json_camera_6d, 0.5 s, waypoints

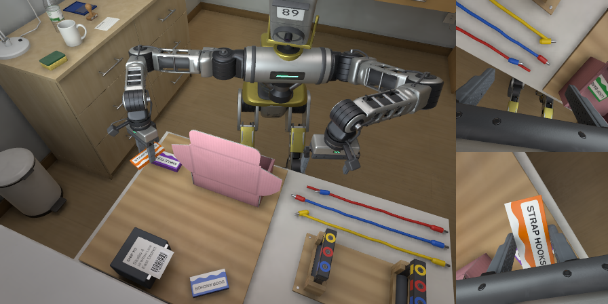R -273 7 984, -2 75 66, -72 -47 51, 49. L 275 47 832, 1 62 78, -100 -3 3, 110. Base. Camera 1595, -1 -62 -78
{"right": {"position": [-0.273, 0.007, 0.984], "rotation": [-0.693, 0.466, -0.550, -0.721, -0.467, 0.512], "gripper": 0.049}, "left": {"position": [0.275, 0.047, 0.832], "rotation": [-0.045, 0.782, -0.621, -0.999, -0.032, 0.033], "gripper": 0.110}, "base": [0.000, 0.000, 0.000]}

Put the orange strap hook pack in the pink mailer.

{"right": {"position": [-0.164, -0.063, 0.976], "rotation": [-0.555, 0.541, -0.632, -0.832, -0.360, 0.423], "gripper": 0.046}, "left": {"position": [0.276, 0.048, 0.832], "rotation": [-0.046, 0.781, -0.623, -0.999, -0.031, 0.034], "gripper": 0.110}, "base": [0.000, 0.000, 0.000]}
